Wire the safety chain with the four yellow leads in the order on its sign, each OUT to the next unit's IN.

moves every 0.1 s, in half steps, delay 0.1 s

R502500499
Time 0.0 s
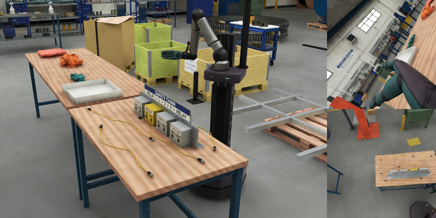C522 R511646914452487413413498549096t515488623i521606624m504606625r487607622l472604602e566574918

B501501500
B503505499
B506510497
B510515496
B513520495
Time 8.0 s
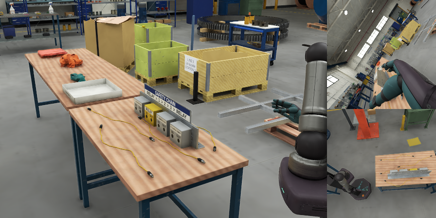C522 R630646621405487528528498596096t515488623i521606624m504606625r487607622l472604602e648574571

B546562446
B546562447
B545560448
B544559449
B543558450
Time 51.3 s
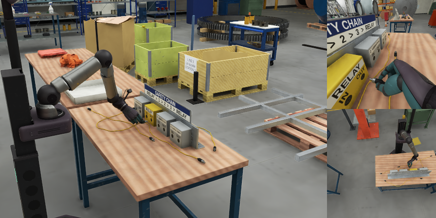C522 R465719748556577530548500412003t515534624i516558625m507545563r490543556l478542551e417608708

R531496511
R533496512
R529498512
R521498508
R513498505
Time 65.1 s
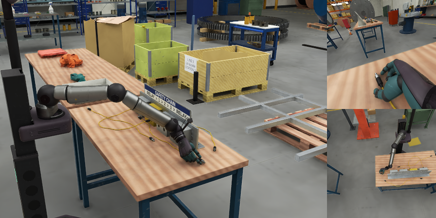C522 R546726640569572495490503400027t515518624i515577625m506544574r490540566l479539560e439640659

Ri500495500
Rt500503500i500495500
Rt500503500i500494500
Rt500503500i500494500
Rt500503500i499494499
Rt500503500i499494499
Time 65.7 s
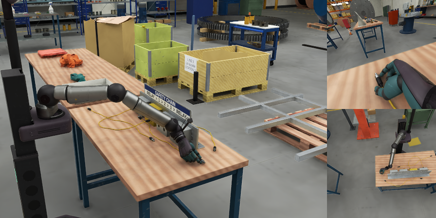C522 R546726640569572495491503400018t515524624i516570626m506544574r490540566l479539560e439640659

Rt500504500i500494500
hold
Rt500498500i500495500
Rt500503499i500495498
Rt501513497i502487496m500500498r500501498l500501498
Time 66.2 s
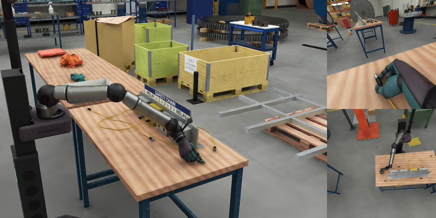C522 R546726640569572495490503400013t515526624i516565626m506543574r490540566l479539560e439640659

Rt502522493i503482493m500500497r500500497l501500497
Rt501519495i502485495m500500497l501500497
Rt501510498i501492498m500500497r500500497l501501497
Rt501506499i500494498m500500497r500500497l501500498
Ri501493498m500500497l500500498
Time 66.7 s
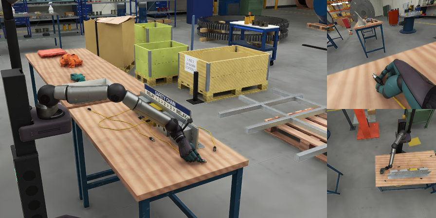C522 R546726640569572496491503400007t515531623i516561625m506544571r491540563l479539556e439640659

Rm500500497r500500497l500500498
Rm500500497l500500498
hold
R497494499t502509498i501491498m500500497r499501498l500501498
R495480498
R492460497
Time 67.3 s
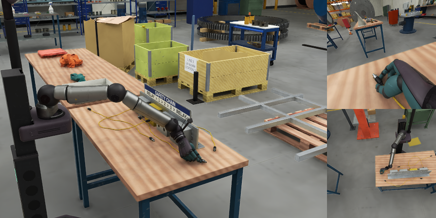C522 R546726640569572496491503400008t515530624i516562625m506544566r490540558l479540553e439640659

R487426495i501490497m500501498r500501499l500501499
R482400493499500498500
R481376491
R479364492498500496500t501509498r500501499
R481358491497500493500
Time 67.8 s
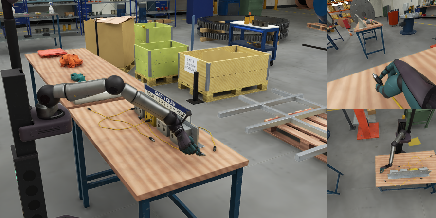C522 R544713639570572495491503400008t515530624i515562625m506545563r490542557l478541551e437627657

R482358493493500490500
R484358494492502486500
R487358495493502483500
R487358495492504482500
R486356493494504481500
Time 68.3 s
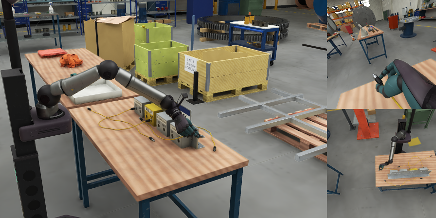C522 R541687637574567493490500400008t515530624i515561625m506545563r490542556l478541551e430608656

R486356493493504479500
R487356495494504476500
R484358494494504476500
R485360495494504476500
R482360494496504476500
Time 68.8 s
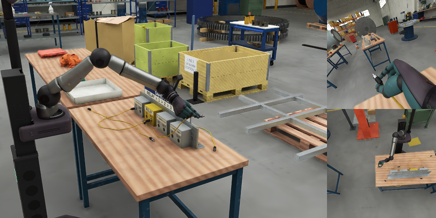C522 R540660636582555488488497401008t515530624i515561625m506545563r490542556l478541551e422594656

R482360493495504474500
R477360492495506474500
R473360492497506473500
R468360492497506473500
R464362491497506473500
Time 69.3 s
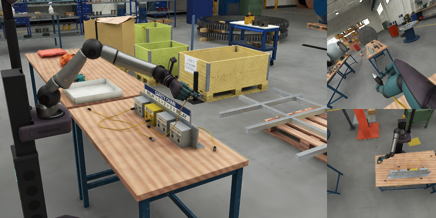C522 R537633634590541484484497401008t515530624i515561625m506545563r490542556l478541551e413583658

R460364489497506473500
R455366486498506475500
R449368487498506475500
R444368485500506474500
R440370486500506474500
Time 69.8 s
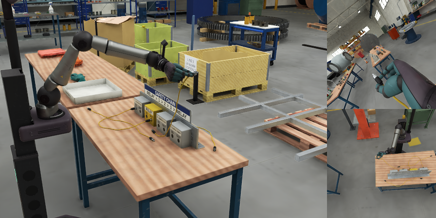C522 R530607632595525480480499402008t515530624i515561625m506545563r490542556l478541551e402574658

R439376484500506474500
R439384484500506474500
R441394484501506476500t503509498i501491497r500501500
R442402486500504478500
R444406487500504478500
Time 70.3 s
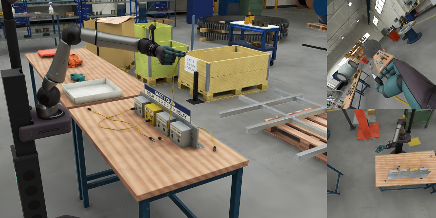C522 R519583630597509477476502403008t515530624i515561625m506545563r490542556l478541551e389567659

R445410488500504478500
R447414488501504478500
R454424489503504481500
R461436490502502484500
R474456494
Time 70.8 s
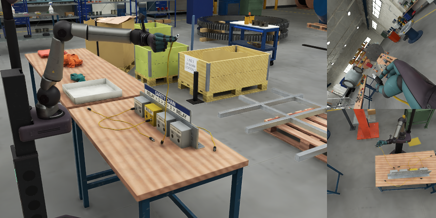C522 R509566627596495474474506404008t515530624i515561625m506545563r490543556l478541551e380563660

hold
hold
hold
hold
hold
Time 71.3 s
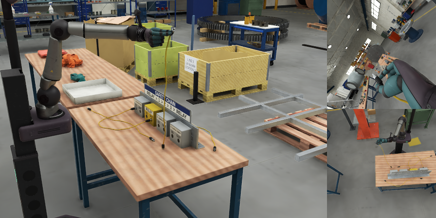C522 R506561627596491474474507404008t515530624i515561625m506545563r490543556l478541551e377562660

hold
hold
R497500497
hold
hold
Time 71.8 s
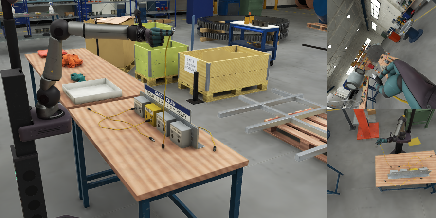C522 R506561627596491474474507404008t515530624i515561625m506545563r490543556l478541551e377562660

hold
hold
R488496512500498500500
R475494528497496499500
R456490555497490499500
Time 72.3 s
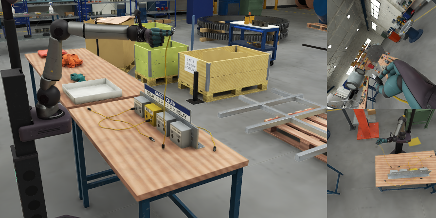C522 R506561626596491474474507404008t515530624i515561625m506545563r490543556l478541551e377562660

R439486582495484498500
R428484602495480498500
R420484614494476496500
R415486618494474496500t502510497i501490497
R414490621496472495500t502509497i501491497
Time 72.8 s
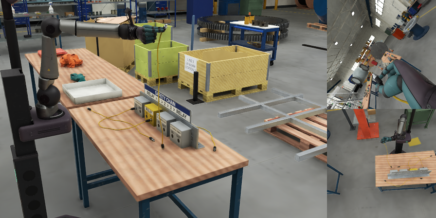C522 R496559642598490483484505401008t515530624i515561625m506545563r490543556l478541551e364559663

R417496622496470495500t502510497i501490497
R420502623497468497500t502512496i502488496
R425512625497466497500t502515496i502486495
R427520624497466499500t502509498i501491497
R431528625498464501500t502508498
